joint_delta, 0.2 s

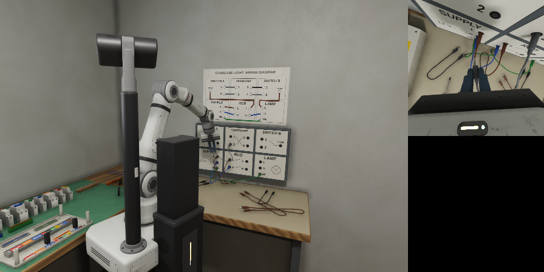R joints 85 15 101 -2 45 -33, 109 -563 236, 1 -33 -94, -77 -60 20, 10. Torso joints 480. Base. Camera -730 605 556, 61 -78 -16, -79 -62 2

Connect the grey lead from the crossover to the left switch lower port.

R508504464554496622490 B500500500
